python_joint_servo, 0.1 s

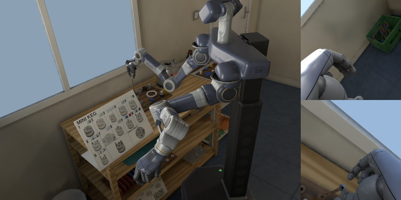R joints 27 46 11 76 -17 -82 10, 542 -545 189, 3 -4 -100, 63 -77 5, 12, tips 15 27 125, 15 66 126, 6 43 74, -10 40 66, -22 39 59. L joints 3 73 69 97 -38 -99 -65, 445 502 258, 0 0 -100, -95 -33 0, 45, tips 15 -17 124, 24 -76 126, 7 -77 125, -10 -40 66, -21 -39 60. Torso joints 602. Base. Camera 406 1125 979, 1 -85 -52, -100 4 -8
right.servo_j([0.471, 0.797, 0.193, 1.335, -0.289, -1.426, 0.171])
right.gripper.move(0.012)
right.move_thumb(0.015, 0.027, 0.125)
right.move_index(0.015, 0.066, 0.126)
right.move_middle(0.006, 0.043, 0.074)
right.move_ring(-0.010, 0.040, 0.066)
right.move_little(-0.022, 0.039, 0.059)
left.servo_j([0.049, 1.275, 1.205, 1.692, -0.671, -1.722, -1.128])
left.gripper.move(0.045)
left.move_thumb(0.015, -0.017, 0.124)
left.move_index(0.024, -0.076, 0.126)
left.move_middle(0.007, -0.077, 0.125)
left.move_ring(-0.010, -0.040, 0.066)
left.move_little(-0.021, -0.039, 0.060)
torso.move(0.602)
base.move(0.000, 0.000, 0.000)

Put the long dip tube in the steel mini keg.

right.servo_j([0.472, 0.794, 0.194, 1.332, -0.285, -1.423, 0.165])
left.gripper.move(0.044)
left.move_ring(-0.010, -0.041, 0.065)
left.move_little(-0.021, -0.040, 0.060)
